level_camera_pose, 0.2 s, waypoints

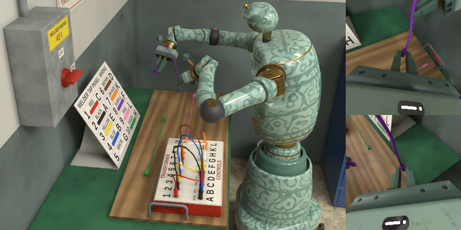R -66 856 2023, -41 69 -59, -83 -3 55, 14. L 41 855 1877, -54 62 56, 72 0 69, 14. Base. Camera 993, 0 48 88, 100 -1 0
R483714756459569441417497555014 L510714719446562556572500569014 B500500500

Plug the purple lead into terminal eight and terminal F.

R484714755458569441417497555000 L510714719445562557572500569000 B492517511
